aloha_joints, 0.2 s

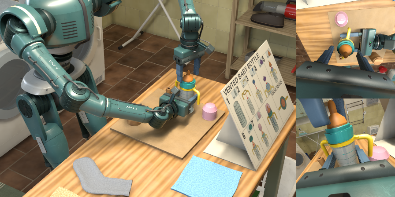R joints 63 11 -92 53 -1 45 -117, 530 129 959, 1 100 -7, 100 -1 0, 56. L joints 107 24 -111 81 108 -79 35, 529 120 1050, 0 0 -100, -29 -96 0, 72. Torso joints 456. Base. Camera 1260 -1218 1951, -47 69 -55, 83 56 0
[1.864, 0.427, -1.940, 1.407, 1.877, -1.378, 0.612, 0.66, 1.092, 0.188, -1.610, 0.933, -0.023, 0.784, -2.038, 0.51, 0.456, 0.000, 0.000, 0.000]

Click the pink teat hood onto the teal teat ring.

[1.920, 0.413, -1.952, 1.370, 1.932, -1.412, 0.735, 0.66, 1.092, 0.187, -1.609, 0.931, -0.023, 0.784, -2.038, 0.42, 0.457, 0.000, 0.000, 0.000]
